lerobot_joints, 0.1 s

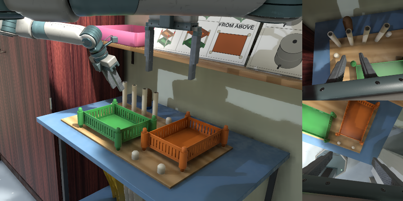R joints 91 60 -83 122 -85 97 -118, 502 -316 1089, 0 0 -100, 0 -100 0, 128. L joints 72 25 -88 94 46 -70 64, 734 67 912, 50 -9 -86, -19 -98 0, 42. Torso joints 782. Base. Camera -186 -693 1275, 80 50 -34, 55 -84 4
{"right_j1.pos": 91.3, "right_j2.pos": 60.1, "right_j3.pos": -82.6, "right_j4.pos": 121.8, "right_j5.pos": -85.0, "right_j6.pos": 96.8, "right_j7.pos": -118.0, "right_grip.pos": 100, "left_j1.pos": 71.8, "left_j2.pos": 25.5, "left_j3.pos": -87.9, "left_j4.pos": 94.1, "left_j5.pos": 45.7, "left_j6.pos": -70.3, "left_j7.pos": 63.6, "left_grip.pos": 33, "t1.pos": 782.0, "forward.pos": 0.0, "left.pos": 0.0, "turn_left.pos": 0.0}

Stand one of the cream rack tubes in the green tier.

{"right_j1.pos": 91.3, "right_j2.pos": 60.1, "right_j3.pos": -82.6, "right_j4.pos": 121.8, "right_j5.pos": -85.0, "right_j6.pos": 96.8, "right_j7.pos": -118.0, "right_grip.pos": 100, "left_j1.pos": 68.6, "left_j2.pos": 24.9, "left_j3.pos": -87.8, "left_j4.pos": 92.2, "left_j5.pos": 31.0, "left_j6.pos": -64.1, "left_j7.pos": 68.7, "left_grip.pos": 33, "t1.pos": 782.0, "forward.pos": 0.0, "left.pos": -0.1, "turn_left.pos": 0.0}
